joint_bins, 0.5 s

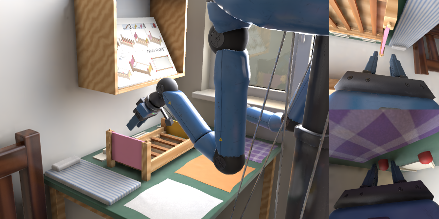R joints 0 15 71 2 -41 -4, 684 -213 761, 71 2 -71, -4 100 -1, 38. L joints 22 -11 141 -6 -88 7, 426 377 960, 58 34 -74, -50 86 0, 36. Torso joints 653. Base. Camera -739 779 1399, 87 -39 -29, -41 -91 2

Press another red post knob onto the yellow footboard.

128 128 128 128 128 128 0 128 128 128 128 128 128 97 128 128 128 128
